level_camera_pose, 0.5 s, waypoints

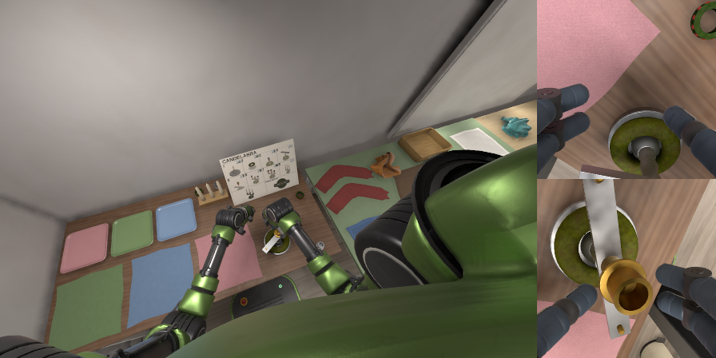R 44 890 277, 23 95 -21, 70 -31 -64, 44, tips 0 -31 146, 12 30 146, -12 30 146. L -105 905 311, 0 100 0, 54 0 84, 55, tips 0 37 145, 12 -36 146, -12 -35 146. Base. Head -20 58. Camera 1073, 0 85 53, 100 0 0
R511722319523595479570469436044t500500500i500500500m500500500 L474726328500600500554500584055t500500500i500500500m500500500 B500500500 E500500

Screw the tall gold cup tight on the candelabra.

R511722319528595487586469459044i500501500 L474726328500600500554500584056 B500501500 E499500
